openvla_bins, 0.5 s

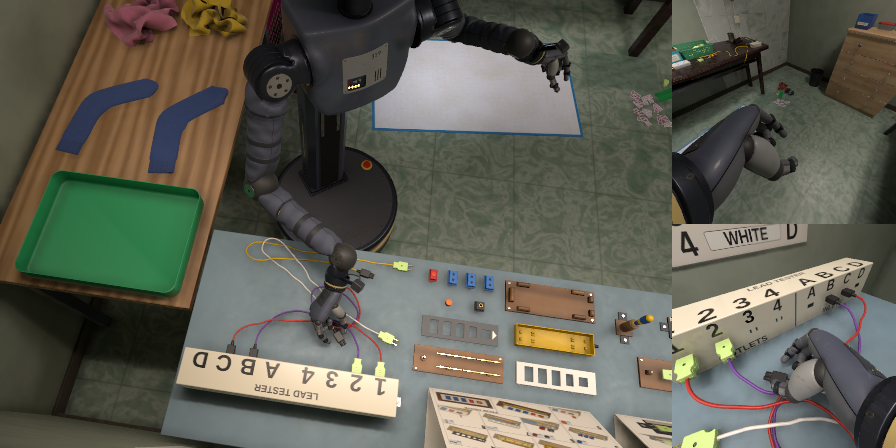R -1 298 1346, 32 81 49, -84 48 -24, 17, tips 15 24 124, 15 70 125, 6 44 75, -10 40 66, -21 39 60. L 641 -404 1429, 46 68 57, -64 70 -32, 21, tips 15 -22 124, 16 -73 126, 7 -43 74, -10 -41 66, -22 -39 60. Base. Camera 1383, 2 -40 -92

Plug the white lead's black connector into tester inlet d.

130 130 138 128 128 128 47 128 128 128 128 128 128 128 128 128 128 128 128 128 128 128 128 128 128 128 128 128 57 128 128 128 128 128 128 128 128 128 128 128 128 128 128 128 128 128 128
